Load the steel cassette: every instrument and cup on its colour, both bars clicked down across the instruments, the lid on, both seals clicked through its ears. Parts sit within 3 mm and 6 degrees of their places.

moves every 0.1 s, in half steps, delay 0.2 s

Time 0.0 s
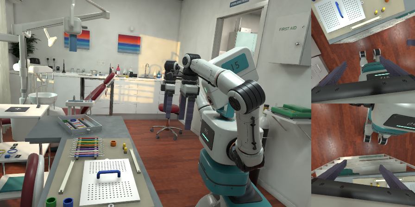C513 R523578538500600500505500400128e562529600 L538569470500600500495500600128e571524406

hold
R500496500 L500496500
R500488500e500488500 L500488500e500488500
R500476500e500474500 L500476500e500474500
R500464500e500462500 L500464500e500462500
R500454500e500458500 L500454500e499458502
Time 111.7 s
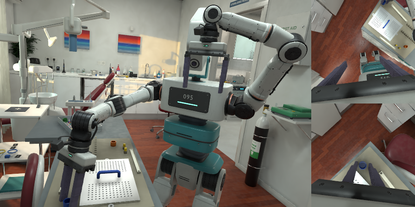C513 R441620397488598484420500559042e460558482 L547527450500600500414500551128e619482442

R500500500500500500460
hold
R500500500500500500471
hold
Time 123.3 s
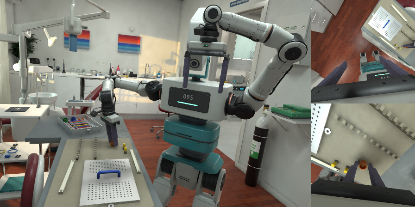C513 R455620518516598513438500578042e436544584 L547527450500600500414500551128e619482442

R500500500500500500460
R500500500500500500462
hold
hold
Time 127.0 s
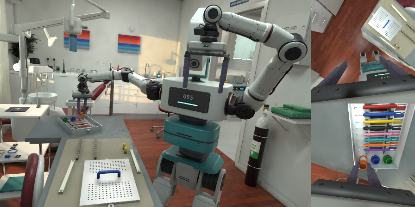C513 R378611619490598517413500451028e458534607 L547527450500600500414500551128e619482442

R496522502
R497532501
R500534500
R500528500
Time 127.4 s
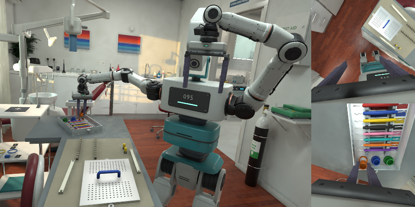C513 R377615620491598517413500451028e457535606 L547527450500600500414500551128e619482442

R500518500
R500512500
R498506499499498502510
R498502499500500500507
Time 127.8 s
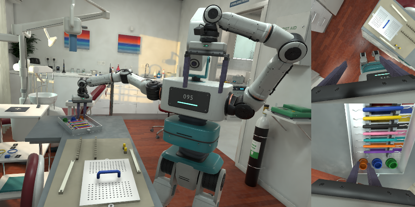C513 R377620620490598517413500451028e457536606 L547527450500600500414500551128e619482442

R498500499500500500500
hold
hold
R502500501
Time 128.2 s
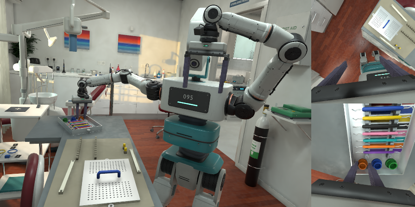C513 R377620620490598517413500451038e457536606 L547527450500600500414500551128e619482442

hold
hold
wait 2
R500484500
R501464498
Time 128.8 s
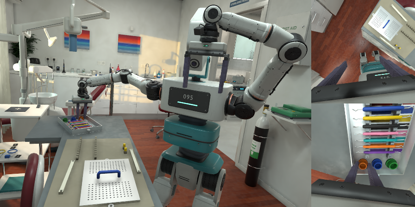C513 R377620620490598517413500451035e457536606 L547527450500600500414500551128e619482442

R504440482
R511430460498502499500e515480507
R519452430498504499500
R526484403498506499500
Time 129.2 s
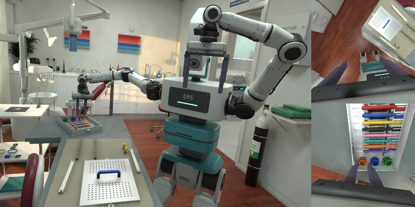C513 R378609615490598517413500451035e459532607 L547527450500600500414500551128e619482442

R529498391497506498500
R529500391495506497493
R529502391494506499500
R527502390496506500500e483508490
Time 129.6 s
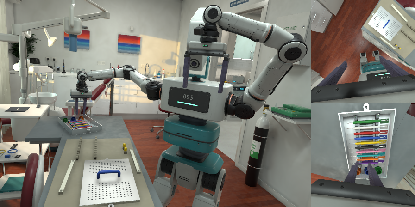C513 R384606594492598516411500455035e460529607 L547527450500600500414500551128e619482442

R527502390497506498500
R527500390495506497500
R529500391495506497500
R531500392495506497500
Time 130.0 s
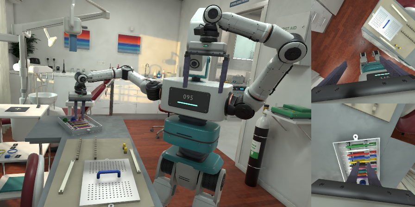C513 R390607570493599514409499460028e455531604 L547527450500600500414500551128e619482442

R529502391497506498500
R529502391496506500500
R529500391496506500500
R528500393495506497500
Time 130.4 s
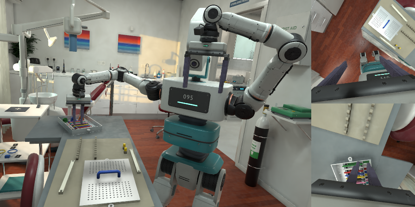C513 R396607546494599511407499464028e447535597 L547527450500600500414500551128e619482442

R528500393495506497500
R526500392497506498500
R529500391496504500500
R529500391496504500500
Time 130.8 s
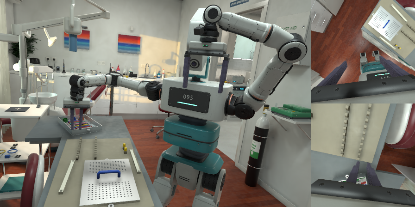C513 R403606519496600509405499469028e437544584 L547527450500600500414500551128e619482442

R529500391497506498500e465540415
R527500390497506498500
R526500392496506500500
R530502394496506500500
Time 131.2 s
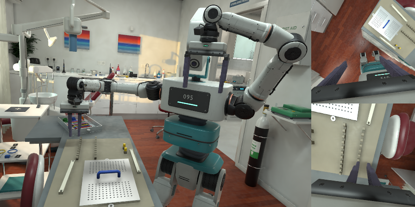C513 R409606498498600506404499472028e429553566 L547527450500600500414500551128e619482442

R528500393496506500500
R528500393496506500500
R529500391496506500500e503504403
R529500391496506500500e507490404
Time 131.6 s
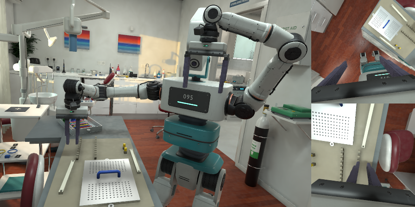C513 R416607472499600504403500478028e427558544 L547527450500600500414500551128e619482442

R526500392496504500500e515492403
R527502395496504500500e522496403
R526512403496506500500e526500420
R521524419
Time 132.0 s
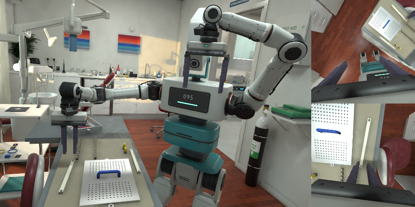C513 R422607449500600502402500482028e430557522 L547527450500600500414500551128e619482442

R511530451497502501500
R504530479
R499522495
R500514500497500501500
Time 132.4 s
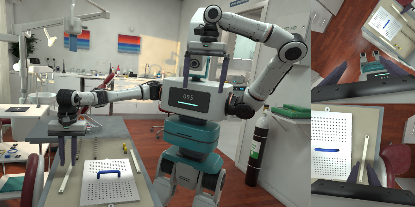C513 R424612440500600501401500483028e434558512 L547527450500600500414500551128e619482442

hold
hold
hold
R498510499
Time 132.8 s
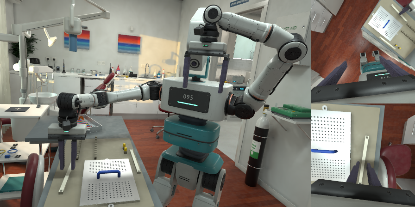C513 R424614440500600500401500483028e434559513 L547527450500600500414500551128e619482442

R499520497
R501530498
R500532500
R499526502
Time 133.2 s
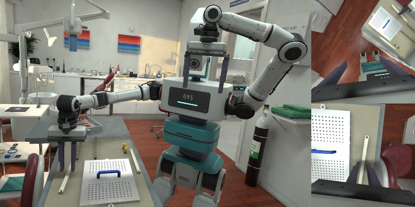C513 R424619439500600500401500483028e434561513 L547527450500600500414500551128e619482442

R500516500
R500510500
hold
R500502500
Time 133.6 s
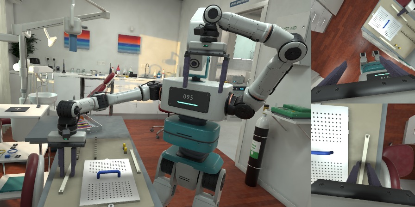C513 R424622439500600500401500483028e435562513 L547527450500600500414500551128e619482442

R500500500500500500472
hold
hold
hold
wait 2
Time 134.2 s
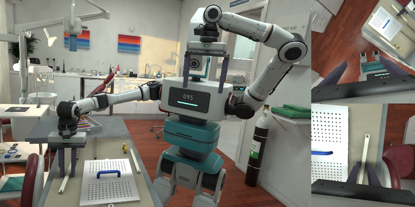C513 R424622439500600500401500483013e435562513 L547527450500600500414500551128e619482442

R500498500
R500484500
R499464502
R496438514500498500500
R490426531500496500500
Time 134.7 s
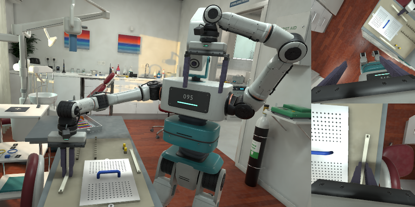C513 R424620439500600500401500483013e434561513 L547527450500600500414500551128e619482442

R480446563500492500500
R473478591501490498500
R469496605501490498500
R466498606501490498500
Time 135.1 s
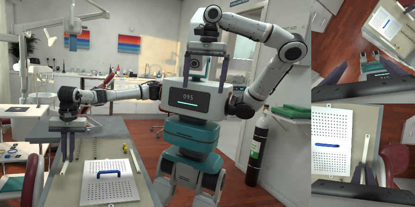C513 R421607449499600499402499479013e429557525 L547527450500600500414500551128e619482442

R467500604503490499500
R469500605503488499500
R469500605501488498500
R467498604501490498500
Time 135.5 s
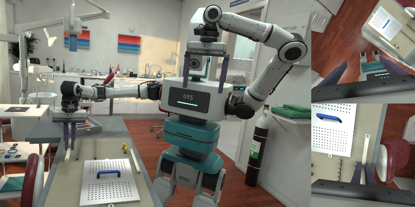C513 R414607472499600500404499471013e427556547 L547527450500600500414500551128e619482442

R467498604501490498500
R467498604501488498500
R467498604500488500500
R467498604502490501500
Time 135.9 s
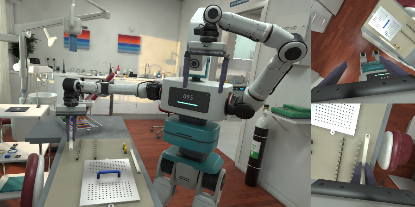C513 R406607498500600500407500462013e430551568 L547527450500600500414500551128e619482442

R467498604502490501500
R467500604500490500500
R467500604501490498500
R467498604503490499500
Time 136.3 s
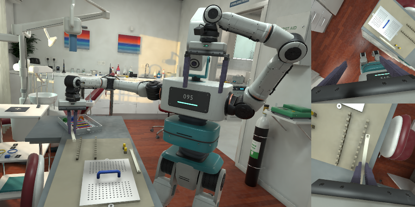C513 R399607518499600500410499456013e437543585 L547527450500600500414500551128e619482442

R469498605502488501500
R467498604500488500500e538482545
R467498604500490500500
R467498604502490501500
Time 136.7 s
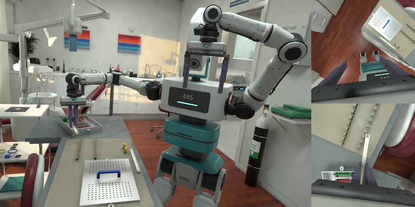C513 R391606544500600500415500447013e445537596 L547527450500600500414500551128e619482442

R467498604502488501500
R468500602502490501500
R471512593502490501500
R476524577502492501500
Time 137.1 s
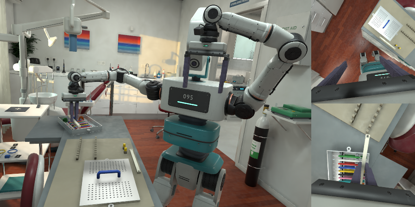C513 R384606566500600500419500441013e451535601 L547527450500600500414500551128e619482442

R484530546
R493528519502498501500
R500520504
R500510500
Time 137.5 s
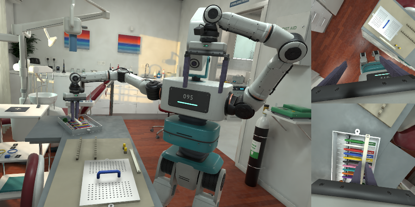C513 R381611577500600500422500438013e451535602 L547527450500600500414500551128e619482442

R500504500
hold
hold
hold
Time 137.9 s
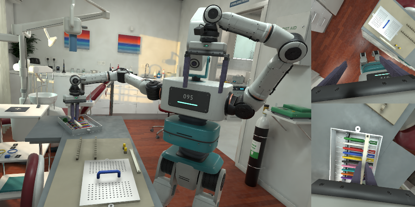C513 R381613577499600501422500437013e451535602 L547527450500600500414500551128e619482442

R499510497498500499500
R499518497
R498520499
R500518500
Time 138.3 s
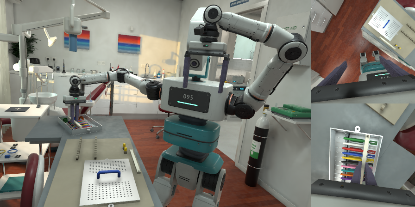C513 R381615577500600500422500437013e451535601 L547527450500600500414500551128e619482442

R500516500
R500514500
R498516499
R500520500
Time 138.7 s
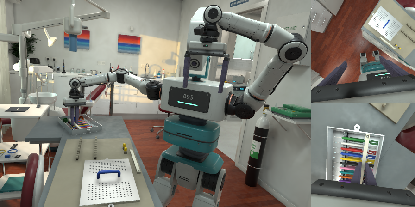C513 R381618577500600500422500437013e450536601 L548527450500600500414500551128e619482442

R498526499
R500532500
hold
hold
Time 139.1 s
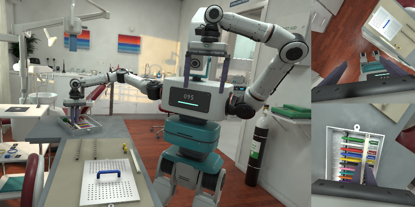C513 R381619577499600499422499438013e450536601 L548527450500600500414500551128e619482442

hold
R498524499
R498516499e497512501
R498506499e499510502
R498500499501500498511
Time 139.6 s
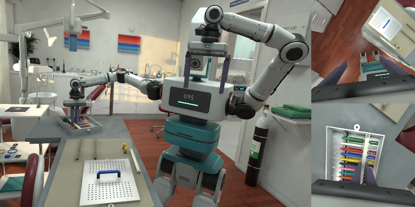C513 R381619577499600500422499438013e451536601 L548527450500600500414500551128e619482441

R498498499
hold
hold
hold
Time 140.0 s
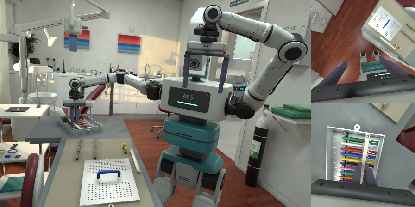C513 R381619577500600500422500437023e451537601 L547527450500600500414500551128e619482442

hold
R501498503
R501484503
R501466498
R510444487500502500500
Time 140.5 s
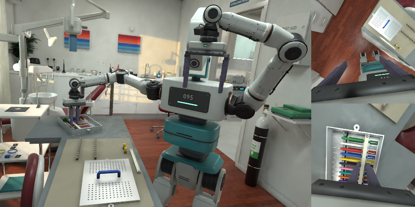C513 R381618577500600500422500437024e451536601 L547527450500600500414500551128e619482442

R520432470500504500500
R539452444500506500500
R554482423500508500504
R560498413498508499500
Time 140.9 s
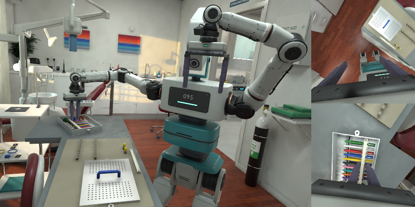C513 R384606573500600500421500439024e453534603 L547527450500600500414500551128e619482442

R561500411498508499500
R563502412499508497500e493508496
R562502409499508497500
R561502411498508499500
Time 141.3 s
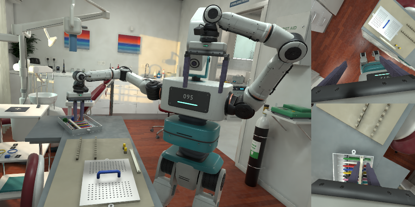C513 R397605554499600500417500444028e453533603 L547527450500600500414500551128e619482442

R563502412498508499500
R561500411498510499500
R561500411498510499500
R561502411499508497500
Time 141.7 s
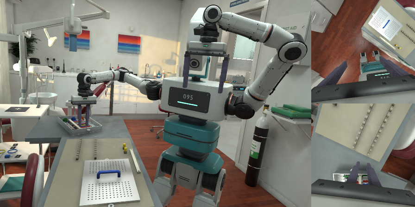C513 R410605535499600500414500449028e448535598 L547527450500600500414500551128e619482442

R561502411499508497500
R560502413498510499500
R562500414500510500500
R563500412500508500500
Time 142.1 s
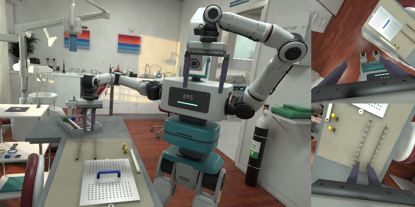C513 R425605513500600500410500456028e438542587 L547527450500600500414500551128e619482442

R563500412498508499500
R568502420498508499500e469538409
R575502427500508500500e476532405
R584500436500510500500e483526405
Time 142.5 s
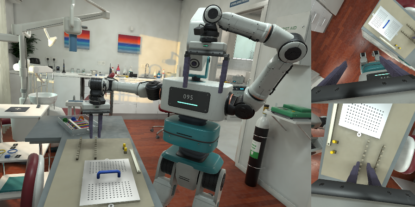C513 R439605494500600500407500462028e429552567 L547527450500600500414500551128e619482442

R592502446498510499500
R598502459498508499500
R603502469498508499500e500502416
R605502478498508499500e502486419
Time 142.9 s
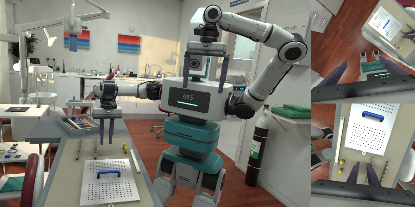C513 R459605482499600500405500468028e427558547 L547527450500600500414500551128e619482442

R604504484501506498500e507486415
R592514488501506498500e511500425
R573526491499506497500
R545532495
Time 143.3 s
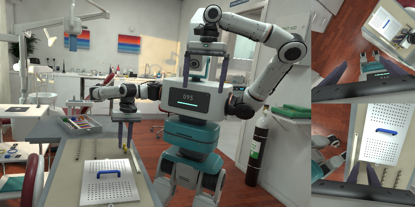C513 R481607478499600500404499473028e428556529 L547527450500600500414500551128e618482442

R520528498
R504520500
R500510500
R498504499
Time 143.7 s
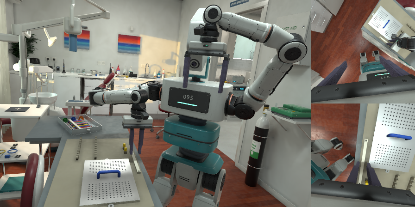C513 R487612477500600500403500475028e430560524 L547527450500600500414500551128e618482442

hold
hold
hold
R496504510
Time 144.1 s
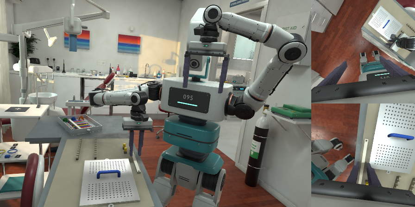C513 R487613477500600500403500475028e430560525 L547527450500600500414500551128e619482442

R494508517
R496520514
R498530503
R500532500
